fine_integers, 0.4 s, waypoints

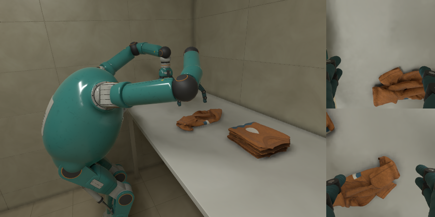R 475 -239 180, 3 2 -100, -95 30 -2, 119, tips 0 -69 146, 12 67 147, -12 67 147. L 462 45 177, -1 0 -100, 100 0 -1, 126, tips 0 75 145, 12 -74 147, -12 -74 147. Base. Camera -21 -1042 490, 36 87 -34, 91 -40 -5
47545,-23920,17950,-18435,25045,-20,11868,0,-6875,14571,1152,6664,14705,-1152,6742,14656,46224,4517,17729,-22225,-22151,55,12610,0,7514,14545,1152,-7404,14655,-1151,-7405,14655,0,0,0

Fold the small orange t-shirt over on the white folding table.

45215,-25422,17100,-21230,23231,82,11889,0,-6865,14576,1151,6692,14698,-1151,6779,14645,46189,2952,16713,-22234,-22155,61,12610,0,7513,14545,1151,-7404,14655,-1152,-7405,14655,-1,8,0
